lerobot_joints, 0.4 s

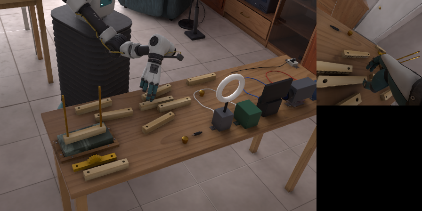R joints 55 -9 69 -48 -93 43, 644 -271 75, -7 -20 -98, 60 -79 12, 36, tips 15 21 124, 24 72 126, 6 72 125, -10 40 66, -22 39 60. Torso joints 209. Base. Camera 1347 -1184 968, -45 63 -63, 77 63 8
{"j1.pos": 54.7, "j2.pos": -9.1, "j3.pos": 69.4, "j4.pos": -48.1, "j5.pos": -92.9, "j6.pos": 43.2, "grip.pos": 37, "thumb_x.pos": 14.8, "thumb_y.pos": 21.4, "thumb_z.pos": 124.2, "index_x.pos": 23.6, "index_y.pos": 72.2, "index_z.pos": 125.6, "middle_x.pos": 6.2, "middle_y.pos": 72.2, "middle_z.pos": 125.3, "ring_x.pos": -9.6, "ring_y.pos": 40.0, "ring_z.pos": 66.1, "little_x.pos": -21.6, "little_y.pos": 38.8, "little_z.pos": 59.8, "t1.pos": 208.7, "forward.pos": 0.0, "left.pos": 0.0, "turn_left.pos": 0.0}

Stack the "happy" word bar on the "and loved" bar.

{"j1.pos": 54.6, "j2.pos": -9.2, "j3.pos": 69.6, "j4.pos": -48.2, "j5.pos": -92.9, "j6.pos": 43.2, "grip.pos": 37, "thumb_x.pos": 14.8, "thumb_y.pos": 21.6, "thumb_z.pos": 124.2, "index_x.pos": 23.6, "index_y.pos": 71.6, "index_z.pos": 124.8, "middle_x.pos": 6.2, "middle_y.pos": 72.1, "middle_z.pos": 125.3, "ring_x.pos": -9.6, "ring_y.pos": 40.0, "ring_z.pos": 66.2, "little_x.pos": -21.5, "little_y.pos": 38.8, "little_z.pos": 59.9, "t1.pos": 208.7, "forward.pos": 0.0, "left.pos": -0.1, "turn_left.pos": 8.8}
